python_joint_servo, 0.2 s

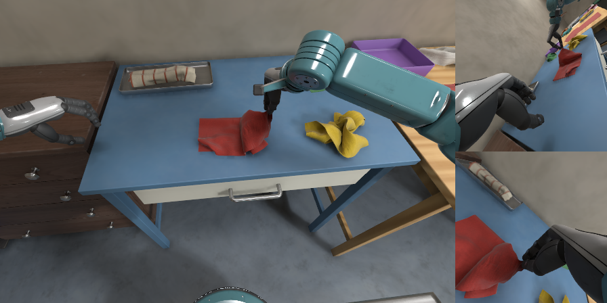R joints 77 39 -67 108 40 -83 63, 584 -156 881, 3 3 -100, 100 0 3, 0, tips 13 35 124, 21 47 124, 4 46 125. L joints 92 79 -96 108 131 -22 -55, 531 281 896, 28 -31 -91, -60 68 -42, 36, tips 15 -21 124, 21 -72 125, 4 -72 125. Torso joints 220. Base. Head -6 54. Camera 178 -7 1263, 58 -6 -81, -10 -99 0
right.servo_j([1.349, 0.678, -1.172, 1.884, 0.696, -1.441, 1.094])
right.gripper.move(0.000)
right.move_thumb(0.013, 0.035, 0.124)
right.move_index(0.021, 0.047, 0.124)
right.move_middle(0.004, 0.046, 0.125)
left.servo_j([1.612, 1.383, -1.676, 1.886, 2.292, -0.389, -0.957])
left.gripper.move(0.036)
left.move_thumb(0.015, -0.021, 0.124)
left.move_index(0.021, -0.072, 0.125)
left.move_middle(0.004, -0.072, 0.125)
torso.move(0.220)
base.move(0.000, 0.000, 0.000)
head.move(-0.100, 0.948)

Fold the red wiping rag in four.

right.servo_j([1.302, 0.748, -1.155, 1.899, 0.699, -1.366, 1.077])
right.move_thumb(0.017, 0.050, 0.119)
right.move_index(0.020, 0.038, 0.121)
right.move_middle(0.005, 0.043, 0.123)
left.servo_j([1.612, 1.383, -1.677, 1.886, 2.291, -0.389, -0.956])
left.move_middle(0.004, -0.071, 0.125)
